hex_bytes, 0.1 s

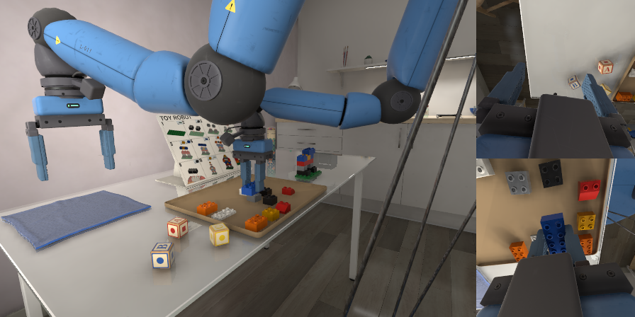R 34 198 661, 0 100 0, 81 0 -58, 30. L -289 94 453, 0 100 0, 71 0 70, 94. Base. Camera 276, 0 19 98, 100 3 0

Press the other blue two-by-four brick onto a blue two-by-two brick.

9257EB7D38047F081BFC5800800800800800800000800800800
